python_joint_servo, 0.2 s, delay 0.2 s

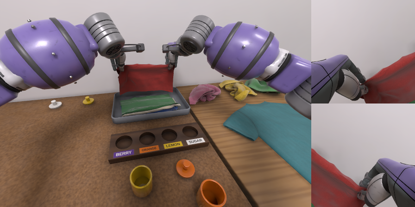R joints 126 42 -75 88 45 -63 50, 732 -183 181, 39 0 -92, 92 1 39, 0, tips 16 40 123, 22 51 125, 5 46 125, -13 47 121. L joints 129 18 -78 80 38 -74 63, 729 19 186, 39 0 -92, -92 -1 -39, 0, tips 15 -45 123, 20 -56 126, 3 -50 125, -13 -47 121. Torso joints 267. Base. Head -11 35. Camera 213 -17 365, 80 -16 -58, -20 -98 0
right.servo_j([2.204, 0.726, -1.303, 1.529, 0.794, -1.103, 0.880])
right.gripper.move(0.000)
right.move_thumb(0.016, 0.040, 0.123)
right.move_index(0.022, 0.051, 0.125)
right.move_middle(0.005, 0.046, 0.125)
right.move_ring(-0.013, 0.047, 0.121)
left.servo_j([2.255, 0.323, -1.359, 1.391, 0.656, -1.287, 1.108])
left.gripper.move(0.000)
left.move_thumb(0.015, -0.045, 0.123)
left.move_index(0.020, -0.056, 0.126)
left.move_middle(0.003, -0.050, 0.125)
left.move_ring(-0.013, -0.047, 0.121)
torso.move(0.267)
base.move(0.000, 0.000, 0.000)
head.move(-0.200, 0.619)

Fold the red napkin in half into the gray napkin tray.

right.servo_j([2.130, 0.694, -1.307, 1.451, 0.648, -0.950, 0.923])
right.move_thumb(0.020, 0.072, 0.105)
right.move_index(0.019, 0.029, 0.114)
right.move_middle(0.005, 0.035, 0.118)
right.move_ring(-0.013, 0.048, 0.121)
left.servo_j([2.213, 0.300, -1.407, 1.314, 0.520, -1.154, 1.168])
left.move_thumb(0.020, -0.076, 0.104)
left.move_index(0.020, -0.032, 0.114)
left.move_middle(0.005, -0.039, 0.119)
torso.move(0.268)
